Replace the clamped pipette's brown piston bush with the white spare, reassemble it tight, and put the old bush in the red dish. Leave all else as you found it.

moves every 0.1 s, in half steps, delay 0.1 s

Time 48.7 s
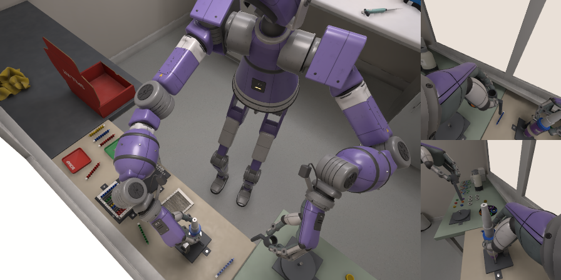C557 R499693298558578524538500407020t516524624i516572625m506545563r490543556e467649381 L549664284435575492489500599020t516471624i521435625m504436625r488440622e639660344

Rt500497500i501501500
R501498498t500497500i500502500
Ri500502500
Rt500498500m500499502r500499502
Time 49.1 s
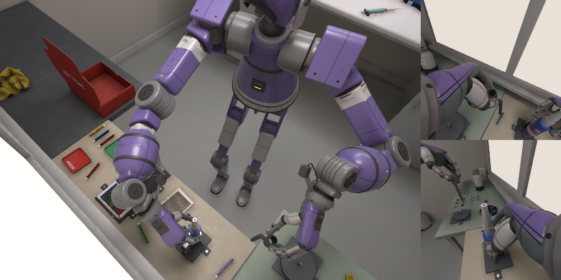C557 R499692297558578524538500408024t516521624i517574625m506545563r490543556e467649380 L549664284435575492489500599020t516471624i521435625m504436625r488440622e639660344

R500502500500504500500t499498500i499500500m500498506r500499505
R499502501501522501500i499500500m500498507r500499505
R496502504501544501500m500499507r500499505
R496500507500556500500m500500506r500499505
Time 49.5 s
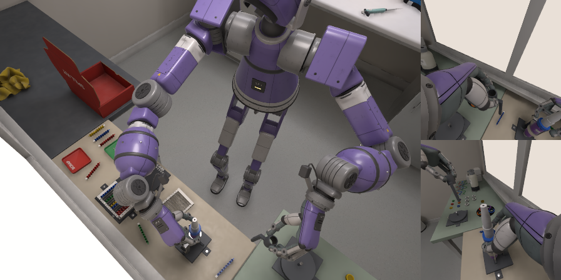C557 R499693297560578518528501404025t515519624i516575625m506543569r490542561e464650383 L549665284435575493489500599020t516471624i521435625m504436625r488440622e639660344

R498500509499560499500r500499504e438500568
R503500508499560499500r500499503e453496557 Lt500490498m500502499
R506500508500560497500e472506544
R506500508500560497500e488522532
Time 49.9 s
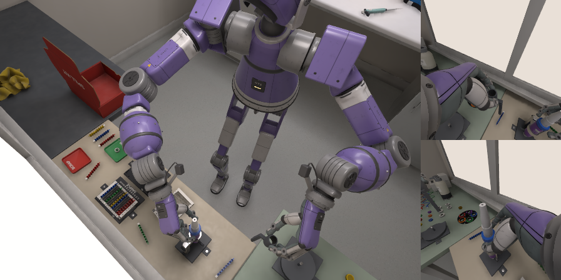C557 R499693298561578491485500401025t515519624i515575625m506543574r490540565e452652397 L549664284435575492489500599020t515471624i521436625m504436625r488440622e639660344

R503498505500560500500
R504500504500570500500
R506500502500582500500
R506500502499592501500
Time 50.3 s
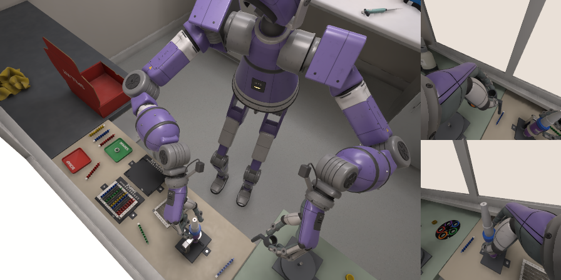C557 R500693298551578464442501419025t515519624i515575625m506543574r490540566e452659402 L549664284435575493489500599020t515471625i521436625m504436625r488440622e639660344

R506498502499594501500e582552455
R507498504500596500500
R509500502500596500500e603514426
R510502501500596500500e613498421
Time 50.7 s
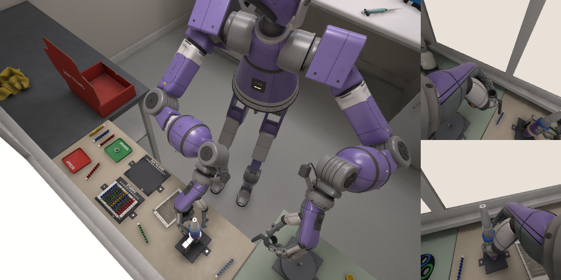C557 R500692298518577439404501473025t515519624i515575625m506543574r490540566e468670395 L549664284435575492489500599020t515471625i521436625m504436625r488440622e639660344

R511500499501594501500t500501500i500499500e617482422
R511502499503578503500t500504500i500495500e604474434
R511496496500560503500e608492462
R506500500501540501500t500504500i500495500e601514491
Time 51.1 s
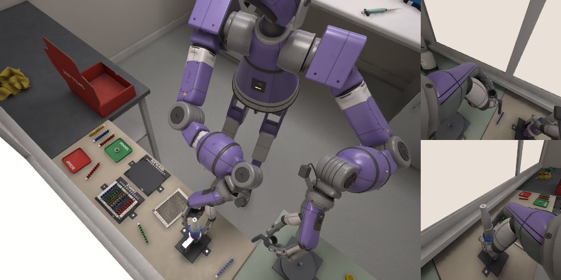C557 R500692298477577440407500537021t515522624i515571625m506543574r490540566e495668378 L549665284435575493489500599020t515471625i521436625m504436625r488440622e639660344

R503506505503524500500t500503500i499500500
R499506504503500500500t500503500
R496502502502474501500i500495499e451508513
R493502502501450501500t500508499i501489498m500500498r500501498e407508524
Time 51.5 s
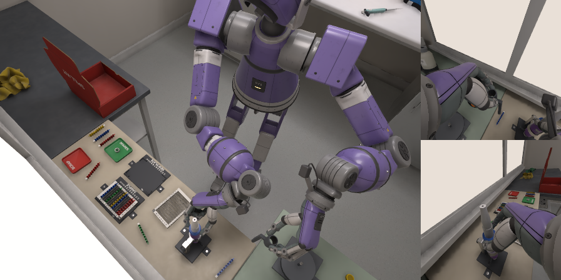C557 R500692298474577442409500542019t516523624i515572626m507543574r490540566e503669378 L549665284435575493489500599020t515471625i521436625m504436625r488440622e639660344

R492502503501432499500t500514497i502484496m500500497r500500497
R492500503501422499500t500516496m500500497r500500497e386510557
R492500501501418499500t500517496i502485497m500500497r500500497e392506565
R492500501501416501500m500500497r500500497
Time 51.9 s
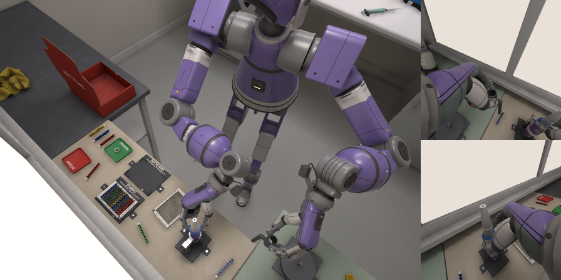C557 R500692298503577437400500494017t516524624i515569625m507543571r490540563e482672386 L549664284435575493489500599020t515471625i521436625m504436625r488440622e639660344

R493502499500416500500i502485496m500500497r500500497
R491502498500416500500i502484496m500500497r500500497
R493502496501418499500e422458543
R494502495501418499500t499515496m500500497r500501498e432446528 Lt502490498
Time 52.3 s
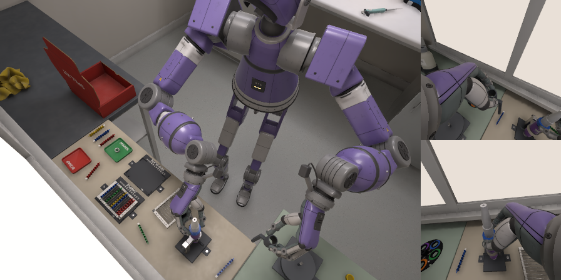C557 R500692298538578450421499439017t517525624i515569626m507543567r490540559e463669399 L549664284435575493489500599020t515471625i521436625m504436625r488440622e639660344

R496500496501420499500e445438511
R496500496500424500500
R495500493499432499500i503482495m500501498r500501498
R495500493499438499500
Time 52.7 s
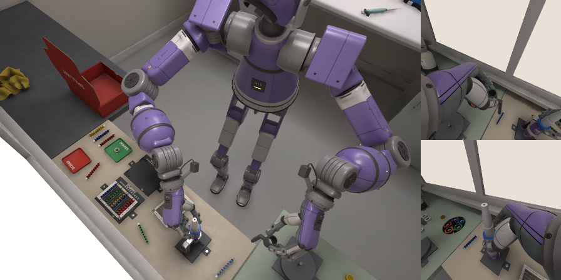C557 R500693298560578482471500404016t517526624i515570626m507544564r490542557e451655401 L549665284435575492489500599020t515471625i521436625m504436625r488440622e639660344

R497498492500438500500
R497498492500436500500
R499498492499436499500
R501498493499444499500
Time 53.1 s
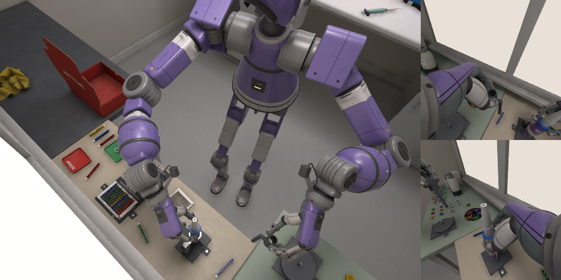C557 R499693298562578507510501401017t517525624i515570626m507544563r490542556e455653393 L549664284435575492489500599020t515471625i521436625m504436625r488440622e639660344

R501498496499454499500t499509498i501489497r500501500
R503498497500472500500t500502500i500498500r500501500
R499498499500494500500t500499500i500501500r500499500
R496500502499522502500t500499500i500501500r500499500
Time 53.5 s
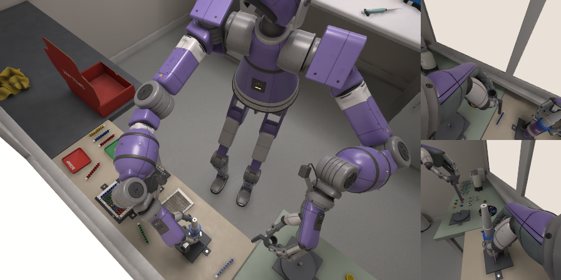C557 R500692297559577523537500407019t516524624i515571626m507544563r490543556e466650381 L549664284435575492489500599020t515471625i521436625m504436625r488440622e639660344

R496502505500546503500t500499500i500502500
R499502507500558500500t500499500i500503500
R501500508500564500500t500496500i500504500
R503500508498562499500t500497500e457500555
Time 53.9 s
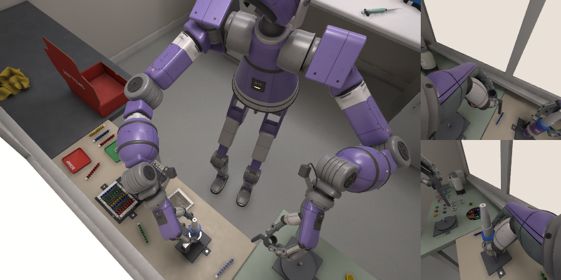C557 R499693298562578503504500400022t516522624i515574626m507544563r490542556e456653392 L549664284435575493489500599020t515471625i521436625m504436625r488440622e639660344

R506498508500560497500m500499505r500499504e474510541
R506500508500560497500t499499500m500498507r500498506e492524530
R503502505500564500500i500499500m500499507r500498506
R504498504500574500500t499499500m500501506r500499506
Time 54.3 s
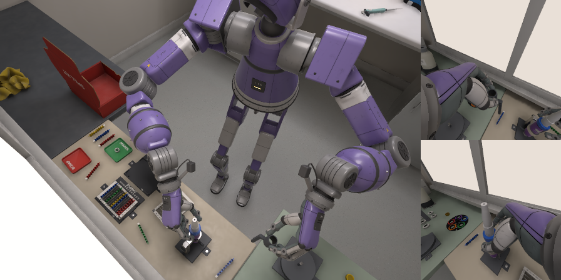C557 R500693298558578476462500408025t516519624i515576626m507543568r490540560e450655401 L549664284435575493489500599020t515471625i521436625m504436625r488440622e639660344

R504500504500586500500r500500504
R504498504497594500500m499501503
R506500502499596501500r500501501e588548449
R509500502500596500500m500500501r500500501
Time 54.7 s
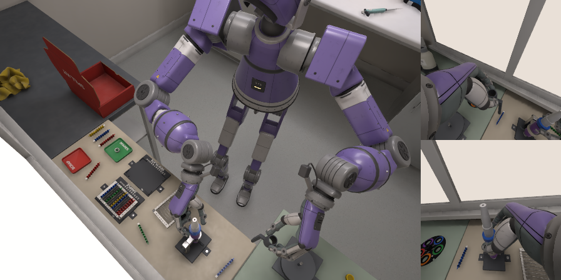C557 R500692298534577447416500446026t515518624i515575626m506544574r490540565e460667400 L549664284435575493489500599020t515471625i521436625m504436625r488440622e639660344

R510500501500596500500e607508421
R511502499501594501500e615492420
R511500499503590503500t500503500i500495500e614474422 Lt501489497m500501500
R511500499501578501500t500505500i500494500e614480440
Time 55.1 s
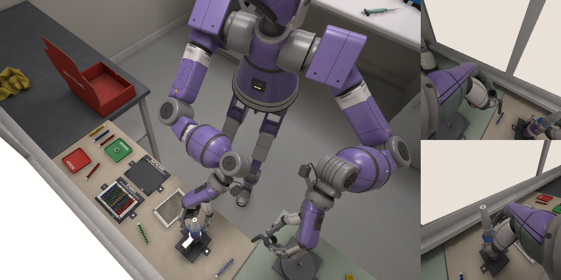C557 R500692298488577438402501519025t515519624i515574626m506544574r490540566e487669382 L549664284435575492489500599020t515471625i521435625m504436625r488440622e639660344

R507498498501558501500i500494500e619504471
R504504501503534500500t500504500i500496500
Rt500501500i500497499
R497502503502484501500t500505499i501491498m500500499r500500499e474508509
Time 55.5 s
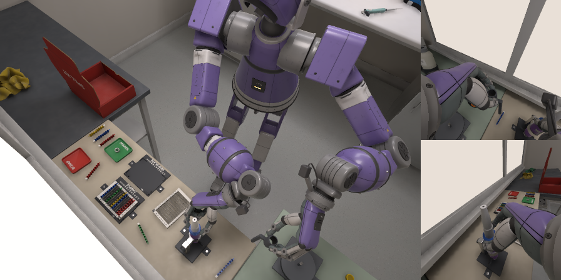C557 R500692298471577444411500545020t515523625i515570626m506544574r490540566e502669378 L549664284435575492489500599020t515470625i521435625m504435625r488440622e639660344

R496502502500460500500t500512497i501486496m500500497r500500497e434518527
R495502503500438500500t501516496i502483495
R493500502500424500500i502484496m500500497r500500497
R492500501500418500500m500500497r500500497
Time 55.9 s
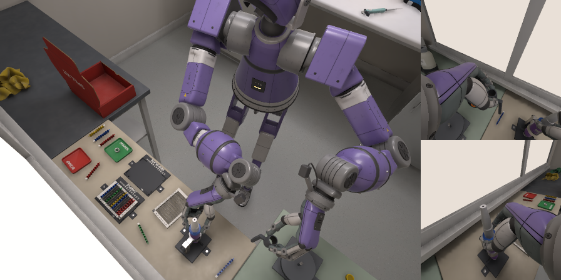C557 R500692298491577437401500514018t516524624i515569625m507544571r490540563e491672383 L549664284435575493489500599020t515470625i521435625m504435625r488440622e639660344

R492500501501420498500t500515496m500500497e398500562
R491500498500420500500m500500497r500500497
R493500496500420500500
R493500496501420499500i503483496m500500497r500501497e418462545
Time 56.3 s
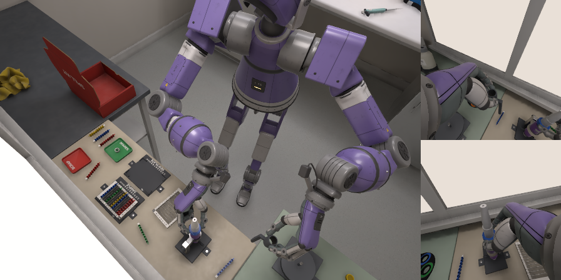C557 R500692298527578443410499456017t516524624i515569625m507544567r490540560e470673396 L549664284435575493489500599020t515470625i521435625m504435625r488440622e639660344

R494500495501418499500e424448532
R495502493501418499500m500500497r500501498e437440517
R495502493501422499500
R497500492500428497500t500512497m500501498r500501499
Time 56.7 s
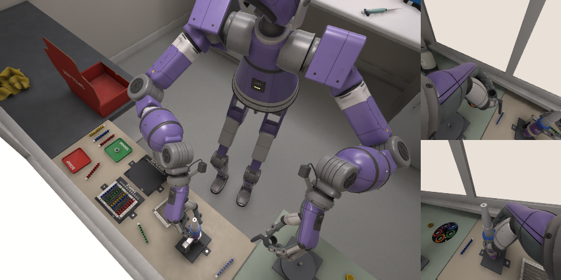C557 R500692298554578469450500413017t516526623i515570626m507544564r490541557e455664403 L549664284435575493489500599020t515470625i521435625m504435625r488440622e639660344

R497500492499436499500
R497498492500438500500
R499498492501436501500r500501499
R501498493500436500500
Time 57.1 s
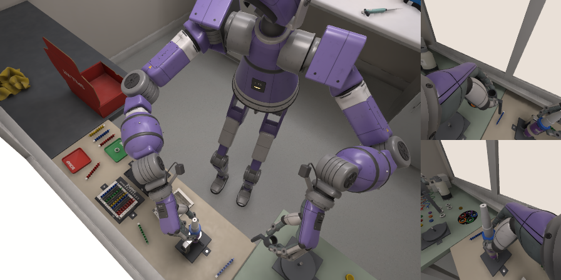C557 R499692298562578497495501400018t516525624i515570626m507545563r490542556e453654397 L549664284435575492489500599020t515470625i521435625m504435625r488440622e639660344

R501498493499438499500
R502498494499450499500t500510498i501487497
R504498498500468500500t500504499i500496499
R501498501500486500500t501500500i500501500
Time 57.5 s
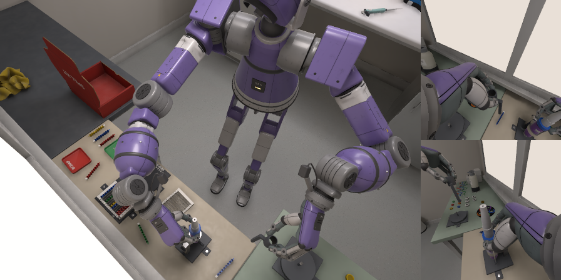C557 R499692297559577523536500407019t515524624i515570626m507545563r490543555e467650381 L549665284435575492489500599020t515470625i521435625m504435625r488440622e639660344

R499500502499494502500t501499500i501501500
R500500500t501498500i501501500
Rt500498500i500501500
Rt500496500i500504500
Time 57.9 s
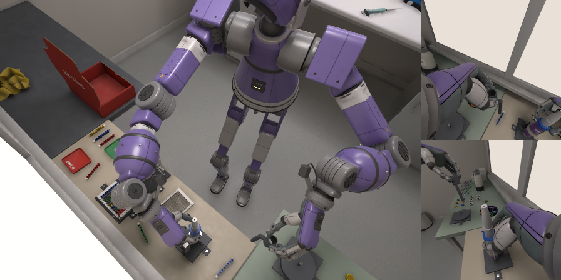C557 R500692297558578524539500408022t515522624i515572626m507545563r490543555e468650380 L549664284435575492489500599020t515470625i521435625m504435625r488440622e639660344

Rm500500501r500500501
Rt500498500m500499505r500498505
R497502500500504500500m500498507r500498507
R497502500500522500500m500499507r500498507
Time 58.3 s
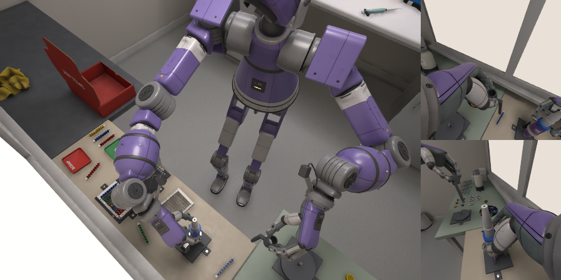C557 R500692297558578524538500408026t515519624i515576626m507544566r490541558e468650380 L549664284435575492489500599020t515470625i521435625m504435625r488440622e639660344

R496502504501544501500t500499501i500499500m500500506r500499505
R498500509500558500500r500500503 Lt500490498i500508498
R499498510499564499500r500500502
R503500508500564497500m499500501
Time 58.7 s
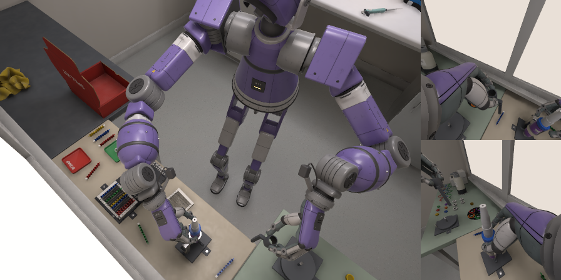C557 R499692297562578504506500400026t515518625i515575626m507543573r490540565e458654391 L549664284435575493489500599020t515471625i521435625m504435625r488440622e639660344

R506500508500562497500e474512544
R506500508500564500500m500500501e494528534
R505500507500568500500
R504498504500578500500 Lt502490497
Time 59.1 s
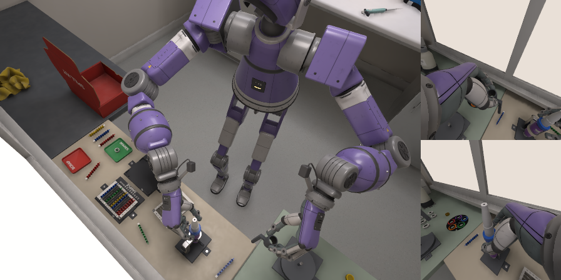C557 R500692298557578476461500408026t515518625i515575626m506543574r490540566e451657402 L549664284435575492489500599020t514471625i521435625m504435626r488440622e639660344

R506498502499586499500
R506498502497592500500
R506500502500594500500e589544448
R509500502501594501500e596520430
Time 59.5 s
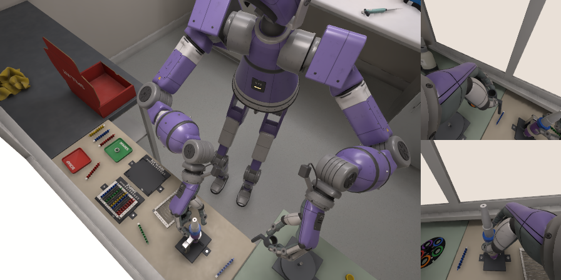C557 R500692298533577446415500447026t515518625i515575626m506543574r490540566e462669400 L549664284435575493489500599020t514470624i521435625m504435626r488440622e639660344

R510500501501596501500e607504421
R510500501501594501500e617492422 Lt502493498i499506498
R511502499501590501500t500505500i500494500e614474425 Li499505498
R510498498501576501500t500506500i500493500e607474442
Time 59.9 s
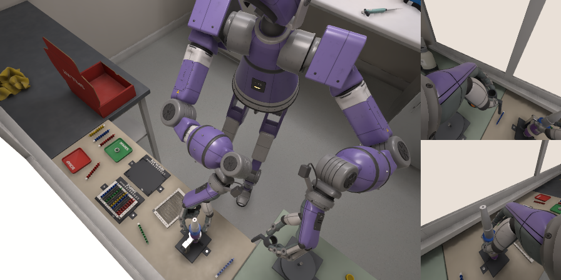C557 R500692298488577438402501520025t515519625i515574626m506543574r490540566e489670382 L549664284435575492489500599021t515471624i521435625m504435625r488440622e639660344

R507498498501556501500t500506500i500493500e610496469 Li500505499
R506504502503532500500t500502499i500496499
R502504504503508500500t501507498i501490497m500500499r500500499
R497500503502482501500t501512497i502485496m500500497r500500497e468508512
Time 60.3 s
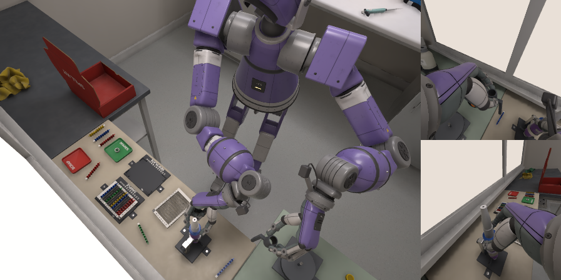C557 R500692298472578444411500545019t516523624i515570626m506543574r490540565e503669378 L549664284435575492489500599021t515471624i521435625m504435625r488440622e639660344

R496502502500456500500t500510498i501489497
R495502503500436500500t499506499i500492498m500500497r500500497e408526547
R492500503500424500500m500500497r500500497
R492500501500420500500m500500497
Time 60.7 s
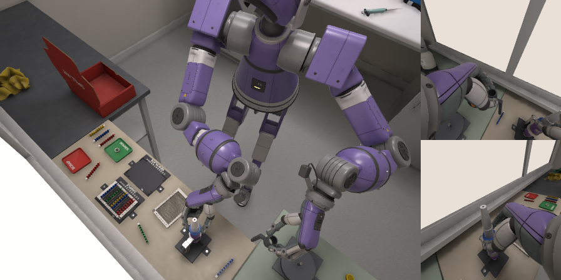C557 R500692298492577437401500513018t516523624i515569625m507544571r490540562e491673383 L549664284435575493489500599021t515471624i521435625m504435625r488440622e639660344

R492500501500418500500t499508498i501491498m500500497r500500497e396500563
R493500499500420500500t500510498i502490498m500500497
R494500498501418499500t499511498i502488498m500500497r500501497
R493500496501418499500t499512498i502486497m500500497e418462545
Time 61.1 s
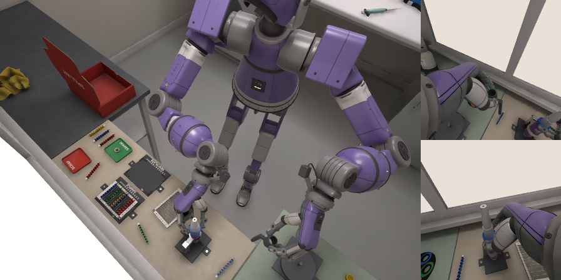C557 R500692298528578444411499455018t516524624i515570625m507544567r490540559e470673396 L549664284435575493489500599021t515471624i521435625m504435625r488440622e639660344

R494500495501418499500t499512497i502483496m500500497e425448530
R494502495501420499500t500513497i503481495m500501498r500501499e439442515
R495502493501424499500
R495500493500428497500t500512497i502482495m500501499r500501499
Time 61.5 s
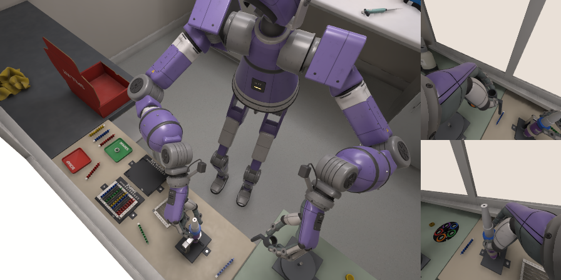C557 R500692298554578470451500413017t516526624i516571626m507544563r490542557e455663403 L549665284435575493489500599021t515471624i521435625m504435625r488440622e639660344

R495500493499434499500r499501499
R494500492500436500500
R497498492500434500500
R499498492501434499500
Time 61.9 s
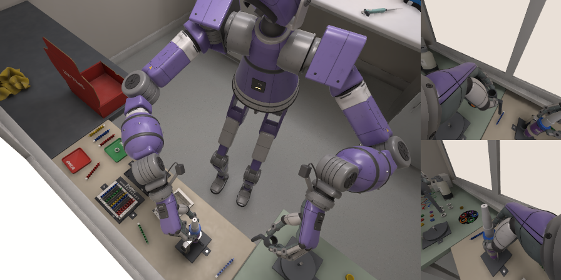C557 R500692298562578499498500400018t516525624i515570625m507545563r489543556e453655397 L549664284435575492489500599021t515471624i521435625m504435625r488440622e639660344

R499498492500440500500
R500498494499452499500t499509498i501489498
R500498497499472499500t500503500i500498500
R500498500500494500500t500501500i500501500
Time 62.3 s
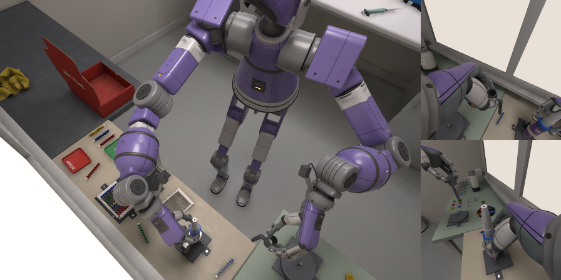C557 R500692297559578522535499407018t516524624i515569625m507545563r489543556e465651383 L549664284435575492489500599021t515471624i521435625m504435625r488440622e639660344

R497500503501522501500t500499500i500502500
R496502505502546501500t500499500i500502500
R496500507500560500500t500498500i500502500
R501500508500566500500t500497500i500503500
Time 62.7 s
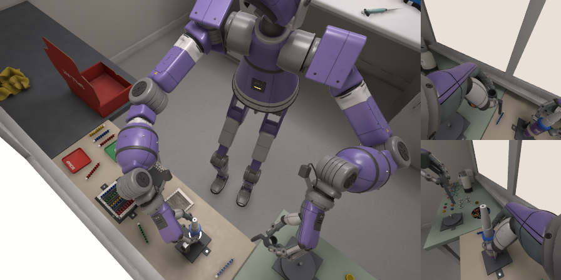C557 R499692297562578510516500401022t516522625i515572626m507545563r489543556e461653388 L549664284435575493489500599021t515471624i521435625m504435625r488440622e639660344

R505500510500564500500m500500501r500500501e460508558
R506498508500562497500t500498500m500499505r500498505e479518542
R506500508500562497500m500498507r501497506
R506502505499570499500t499499500m500498507r501498507
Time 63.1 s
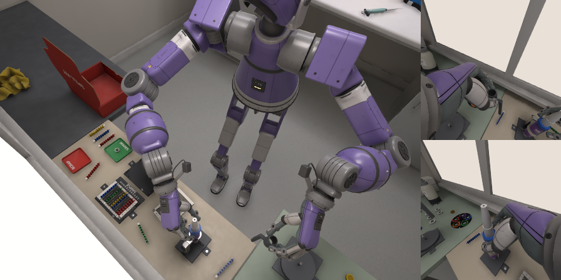C557 R499692298560578482470501405025t516519624i515575626m507544566r489541559e452656400 L549665284435575493489500599021t515471624i521435625m504435625r488440622e639660344

R504498504499580501500m500500506r500500505
R504498504500588500500r500500503
R506498502500594500500r500500502
R507500501500594500500m500500501e593538446
